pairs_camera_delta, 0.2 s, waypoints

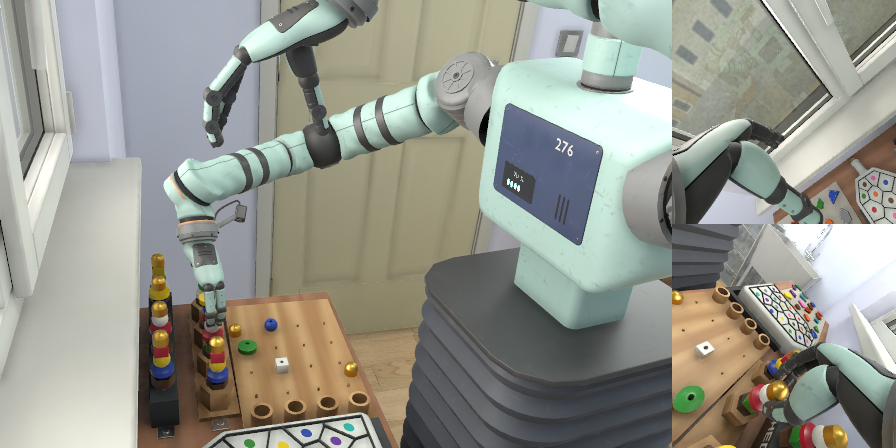R -197 141 983, -7 89 45, 31 45 -84, 27, tips 12 20 105, 20 59 106, 5 59 105. L -58 -85 549, -8 89 45, 92 -10 37, 81, tips 13 10 103, 18 -89 104, 3 -90 105. Base. Camera 705, 8 -89 -45

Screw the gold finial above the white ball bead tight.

R: position x=-1 y=-1 z=-1 rotation rx=+1.9 ry=-22.7 rz=-11.5 grip=+1 thumb thumb_x=+0 thumb_y=+0 thumb_z=+0 index index_x=+0 index_y=+1 index_z=+0 middle middle_x=+0 middle_y=+0 middle_z=+0 | L: position x=+0 y=+0 z=+0 | base forward=+0 left=+0 turn_left=+0.0
